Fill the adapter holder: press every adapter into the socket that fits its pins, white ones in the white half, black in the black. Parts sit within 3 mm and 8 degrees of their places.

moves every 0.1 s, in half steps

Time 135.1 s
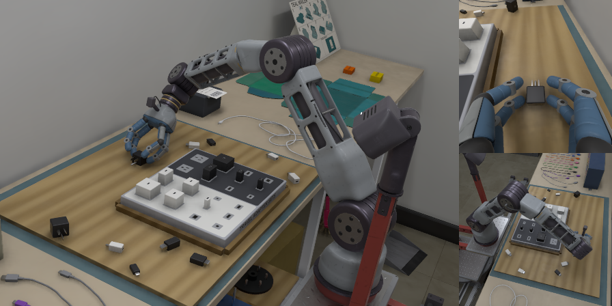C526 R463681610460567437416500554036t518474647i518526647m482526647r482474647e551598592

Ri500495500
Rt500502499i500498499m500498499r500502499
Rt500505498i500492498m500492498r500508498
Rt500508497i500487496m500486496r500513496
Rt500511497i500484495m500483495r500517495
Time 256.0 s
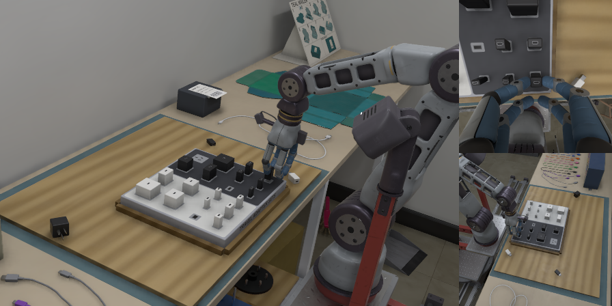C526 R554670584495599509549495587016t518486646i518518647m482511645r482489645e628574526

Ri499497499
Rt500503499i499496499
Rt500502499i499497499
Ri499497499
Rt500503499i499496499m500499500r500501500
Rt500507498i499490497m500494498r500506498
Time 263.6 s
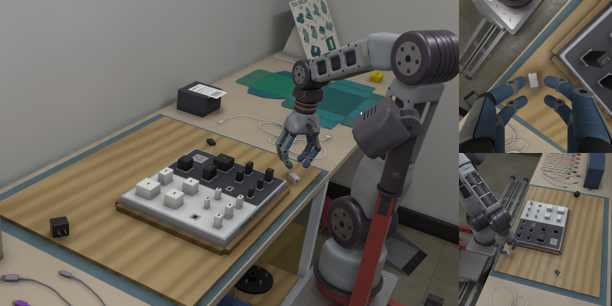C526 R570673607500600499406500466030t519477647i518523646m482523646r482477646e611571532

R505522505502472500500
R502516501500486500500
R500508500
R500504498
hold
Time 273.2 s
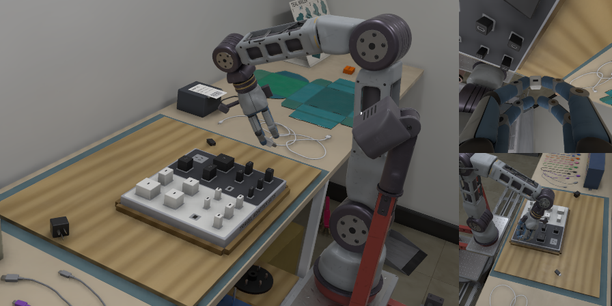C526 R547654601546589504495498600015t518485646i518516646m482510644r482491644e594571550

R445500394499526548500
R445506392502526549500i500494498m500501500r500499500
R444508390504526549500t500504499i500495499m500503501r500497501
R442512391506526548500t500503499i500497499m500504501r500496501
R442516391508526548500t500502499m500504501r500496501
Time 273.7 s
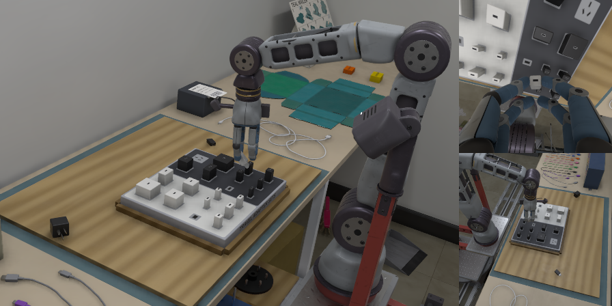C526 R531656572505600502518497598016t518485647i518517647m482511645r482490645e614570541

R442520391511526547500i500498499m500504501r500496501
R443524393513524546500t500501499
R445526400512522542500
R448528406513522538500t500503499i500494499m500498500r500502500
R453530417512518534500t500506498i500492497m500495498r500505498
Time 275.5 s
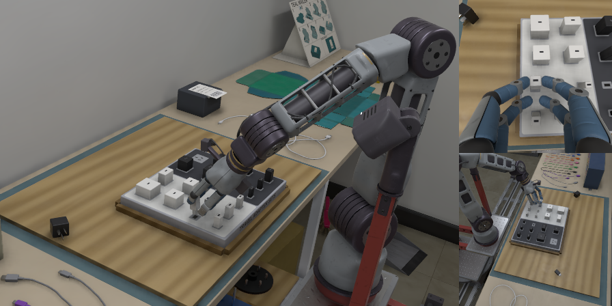C526 R507668534456586528549497587016t518485647i518517647m482513646r482487646e612570547

Rm500499500r500501500
R500504500i500496499r500499500
R502510500500498500500t500502499i500497499m500501500
R502514500i500498499m500502500
R500514500r500499500
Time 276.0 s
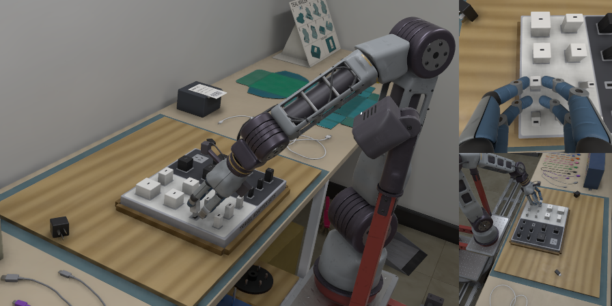C526 R508670534456586527548497587016t518485646i518517647m482514645r482487646e612570547

R500512500i500496499m500501500
Rt500504499i500493498m500497499r500503499
R502502500497500495500t500505498i500491497m500495498r500505498
R500500500492500485500t500506498m500494498r500505498
R500498500488500478500m500497499r500503499
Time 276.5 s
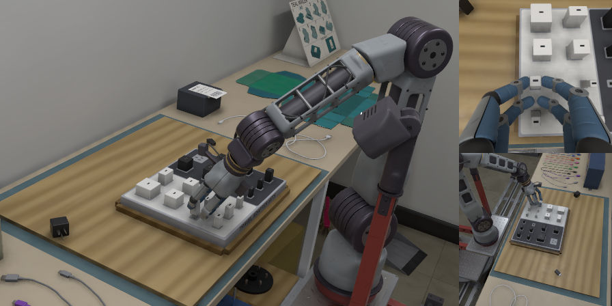C526 R508671534462589524548497588015t519485646i518516646m482509644r482491644e610570546

R500496500486502475500t500505499i500493498m500499500r500501500
R500496500485502473500t500504499i500494498m500501501r500499501
R500496500485500471500m500502501r500498501
R500496500484500469500t500503499i500496499m500503501r500497501
R500496500482502469500t500502499i500497499m500503501r500497501
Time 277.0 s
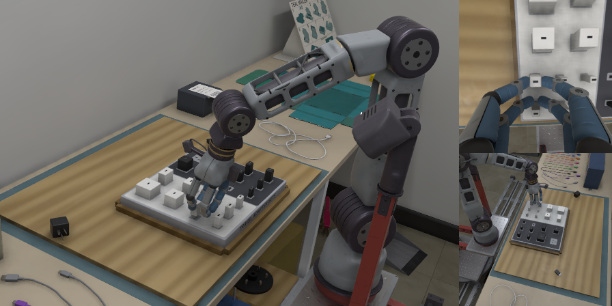C526 R509670533487599510548497588016t519485647i518516646m482511645r482489645e603570544

R500496500488502478500m500503501r500497501
Ri500497499m500503501
Rm500501500
Rt500504499i500495499m500499500r500501500
Ri500494498m500497499r500502499
hold
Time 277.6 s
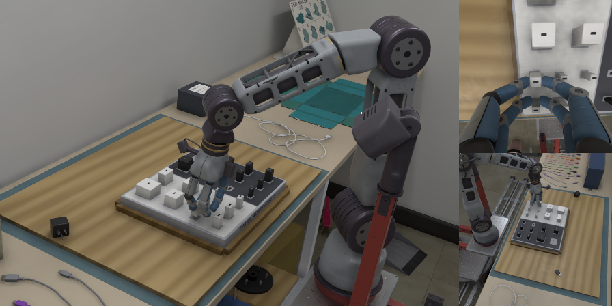C526 R509670533494600507548497587016t519485647i518517647m482512645r482488645e598570543

Rm500499500
Rt499503499i500496498m500501500r500499500
hold
Rt500510496i501486494m500491496r500509496
Rt500519491i501473487m500478489r500522489
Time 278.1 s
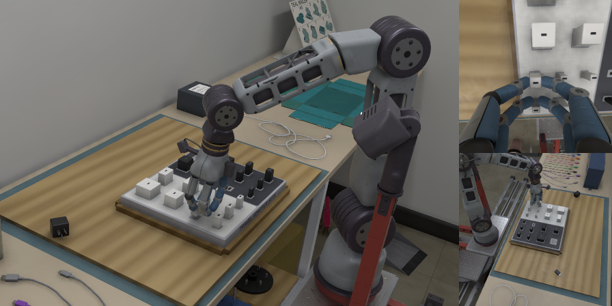C526 R509670533494600507549497587015t518485646i518516646m482508643r482492643e598570543

Rt500527485i500463478m500469481r500531481
R500500500t500526486i500464479m500475484r500525484
R500500500t500526486m500475484r500525485
R500502500i500464479
hold
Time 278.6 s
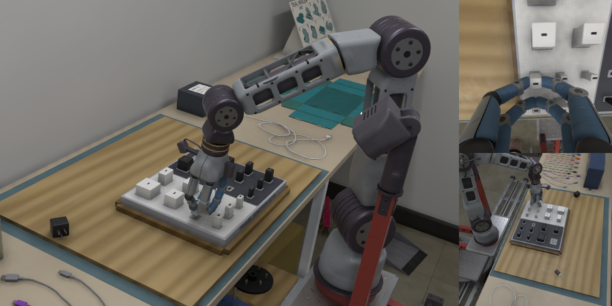C526 R509670533494600507549497587013t518486646i518515645m482505642r482495642e598570543

R500504500
R500504500
R500506500
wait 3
Rt500518492i500475488m500483491r500517491
Rt500504498i500494498m500496498r500504498
R500502500t500499500i500500501m500501500r500499500
Ri500501500
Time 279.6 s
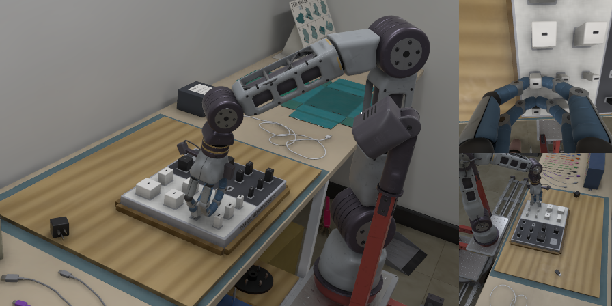C526 R509671533494600507549497587015t518485646i518516646m482507643r482494643e598570543

Rt500499500
Ri500500499m500500499r500500499
Rt500497500i500503500m500503500r500497500
R500500500498500500500t500496500i500504500
hold
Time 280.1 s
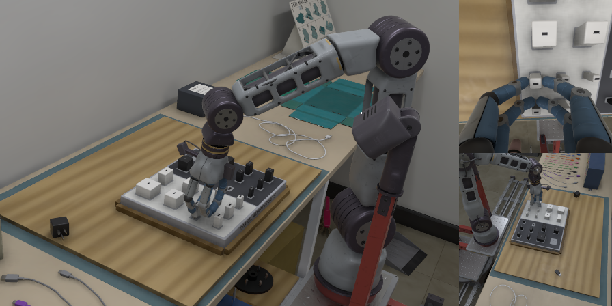C526 R509671533494600507549497587021t518482646i518519646m482509643r482492643e598570543

Rm500506502r500493502
Ri500500501m500508503r500491503
Rm500508503r500491503
R500496500m500506502r500494502
R500478500m500504501r500496501
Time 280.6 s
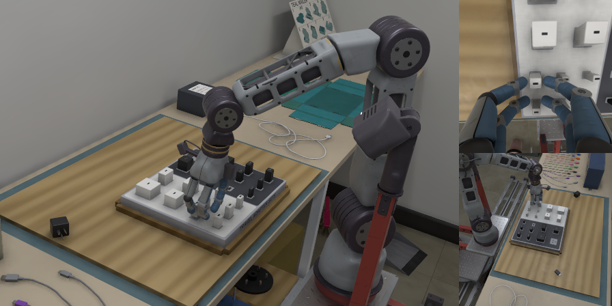C526 R509671533494600506549498587025t518480646i518521647m482518646r482482646e598570543

R500466502498500499500t500502500i500497500m500499501r500501501
R499468504493500496500t500504501i500494500m500496501r500503501
R499480504492498494500t500504500
R498492500t500505500i500494500m500495500r500505500
R500498500498500499500t500506500i500494500m500494500r500506500
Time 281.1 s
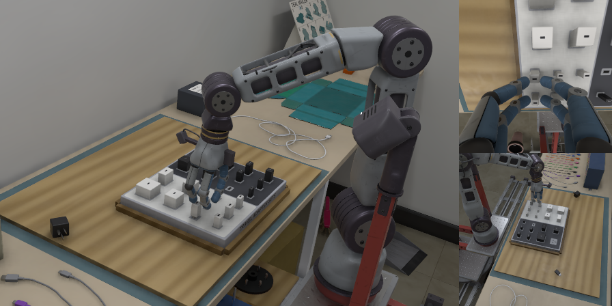C526 R509665533496600502548500588015t518484647i518515647m482515647r482484647e599570543

R500500500r500506500
Rt500505500i500494500m500494500r500505500
Rt500505500i500494500m500494500r500506500
Rt500505500i500494500m500494500r500506500
Rt500505500r500506500
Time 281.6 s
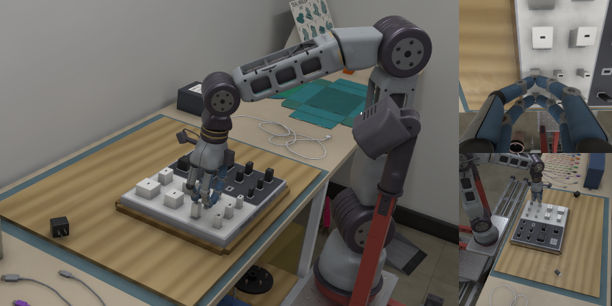C526 R509665533497600501548500588000t518492647i518507647m482507647r482492647e599570543

R500502500t500505498i500492497m500492497r500507497
R500508500t500512494i500481491m500481491r500518491
R500514500t500505497i500491496m500491496r500507496
R500516500t500504498i500493497m500493497r500506497
R500516500i500494497m500494497
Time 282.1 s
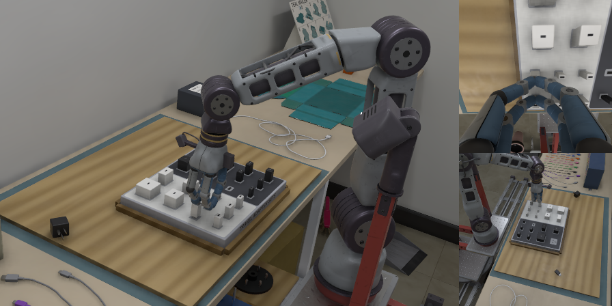C526 R509667533497600501548500588000t518493647i518505647m482505647r482493647e598570543

R500516500t500504498r500506497
R500516500m500494497
R500520500t500510495i500486493m500485492r500514493
R500524500t500519490i500473484m500472483r500528484
R502524500t500526484i500464475m500463473r500537474
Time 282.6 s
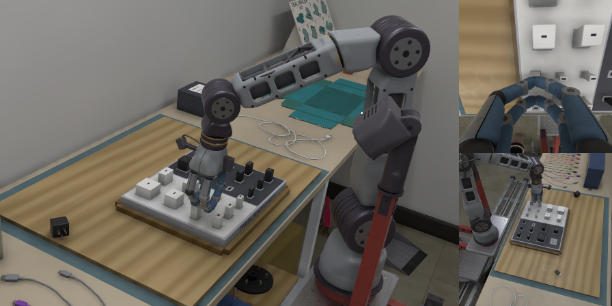C526 R509668533495600502548501588000t518494645i518505645m482505646r482494646e598570543

Rt501526485
Ri500464476m500464474
R502522501r500536475
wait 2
R502516501
R502508501
R502502501
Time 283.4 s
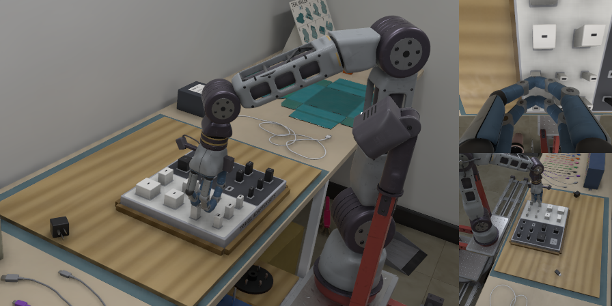C526 R509668533495600502548501588000t518495645i518504645m482504646r482495646e598570543

R500496502501500496500
R496488499501496498500
R487482497500490500500
R469482493501474504500i500464474
R450488488501456506500i500464475m500464475
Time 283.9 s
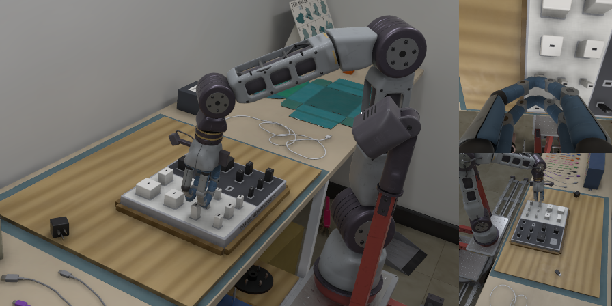C526 R504665532494600502535500594000t519495646i518505646m482504646r482495646e596570543

R432492482502440508500t500518490i500472483m500473483r500527483
R419496479503428512500t500507496i500489494m500489494r500511494
R412498478501422512500t500495501i500505500m500505500r500495500
R412500478499420513500t500497501i500504501m500504501r500497501
R413502480495418514500t500494501i500507501m500507501r500494501
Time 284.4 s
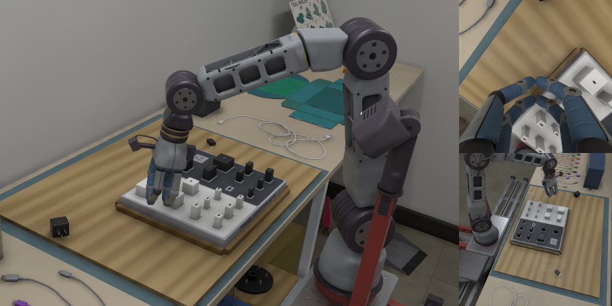C526 R482664526485599495467500595000t518492647i518508646m482508647r482492646e582572541

R415502482495418512500t500497500i500503500m500503500r500497500
R416504484492418510500t500495500i500506500m500506500r500495500
R418506483490418511500t500499500i500501500m500501500r500499500
R418508485490418509500t500497500i500504500m500504500r500496500
R418508485489418507500i500502500m500502500r500498500
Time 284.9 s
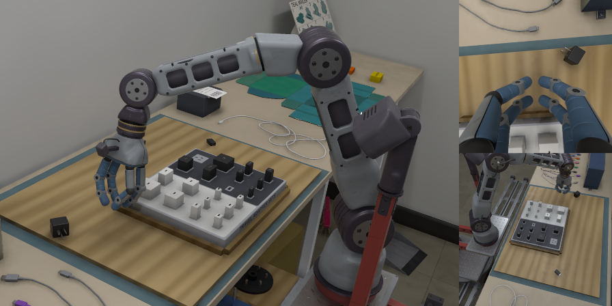C526 R459665521489596476411501546011t518487647i518513647m482513647r482487646e560579541

R417510489487418505500t500495500i500505500m500505500r500495500
R417512489487420505500t500493500i500507500m500507500r500492500
R418516491488422503500t500490500i500510500m500510500r500490500
R424518492488424501500t500489500i500512500m500512500r500488500
R435520495489436499500t500489500i500512500m500512500r500488500
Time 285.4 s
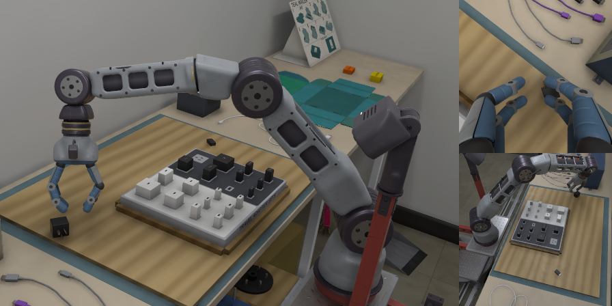C526 R439669518509593464403500476035t518474647i518525647m482525647r482475647e530600542

R450518496491452498500t500492500i500509500m500509500r500491500
R466518496496468499500
R479516497498480500500
R489510499498490500500
R496506501
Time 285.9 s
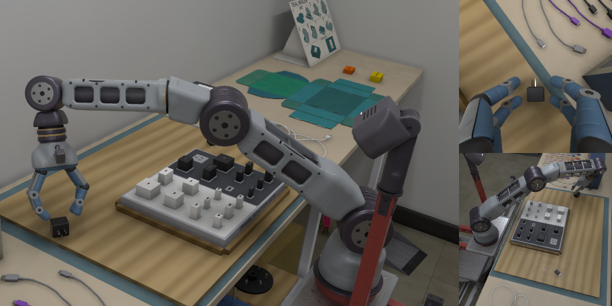C526 R432672518518591464411500454048t518468647i518532647m482532647r482468647e515618542

R500502500500500500500
hold
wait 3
R500516500t500501500i500499500m500499500
R499530502t500505499i500493499m500493499r500506499
R500538502500500498500t500502500i500499500m500498500r500501500
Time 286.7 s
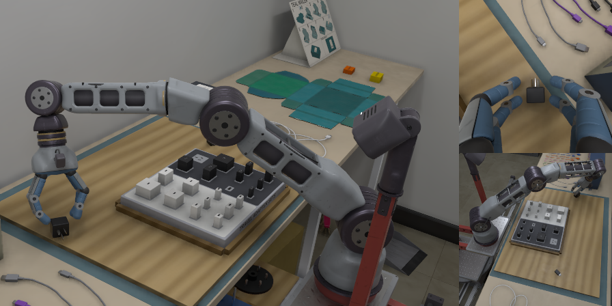C526 R432676518519591464411500455045t518469647i518530647m482530647r482469646e515618542

R500536500t500503499i500496499m500496499r500504499
R500526500t500499500i500501500m500501500r500500501
R500512500
Rt500499501
hold
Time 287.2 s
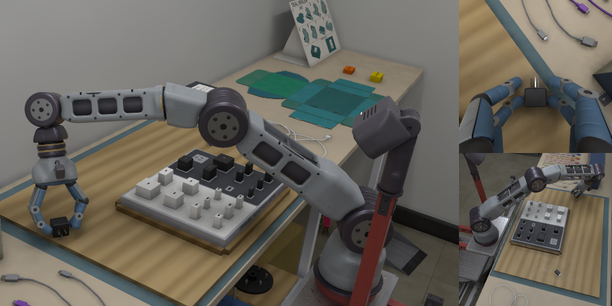C526 R432681518519591464411500455042t518470647i518529646m482529646r482471647e514619542

Rt500501500i500499500m500499500r500502499
Rt500505500i500496501m500496501r500506500
Rt500505500
Rt500505500i500496500m500495500
Rt500503499i500496499m500496499r500504499
Rt500506498i500490497m500489497r500510497
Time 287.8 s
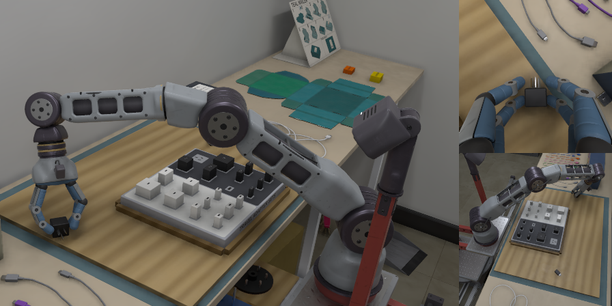C526 R432681518519591464411501455032t518476647i518524647m482525647r482475647e514619542

Rt500509497i500485496m500484495r500516495
Rt500507498i500489497m500486496r500514496
Rt500497502i500505502m500499500r500501500
Ri500510503m500498500
Rt500494502
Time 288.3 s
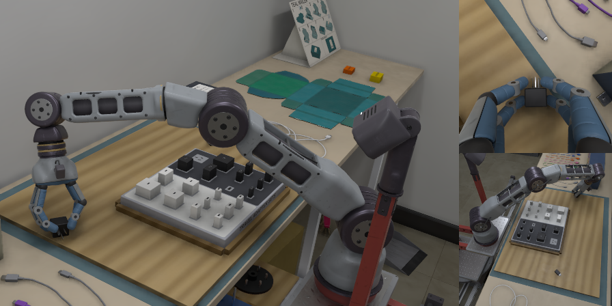C526 R432681518519591464411501455023t518480646i518518646m482525647r482476647e514619542

hold
R500498500
R500488500m500496499r500503499
R500476502
R506454509502498501500m500495499r500504499
